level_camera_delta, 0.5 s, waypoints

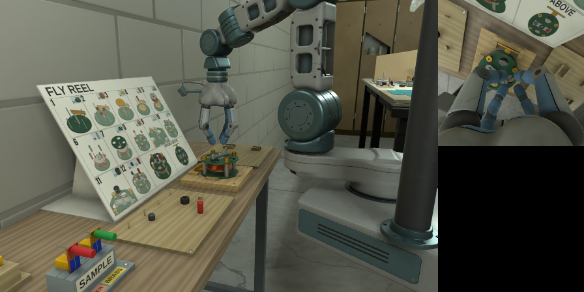R -5 209 917, 0 100 0, 64 0 77, 24, tips 0 -22 157, 21 0 157, 0 21 157, -21 0 157. Base. Camera 317, 0 25 97, 100 1 0

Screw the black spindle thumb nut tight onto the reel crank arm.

R520501488500430500501t500500500i500500500m500500500r500500500 B500500500
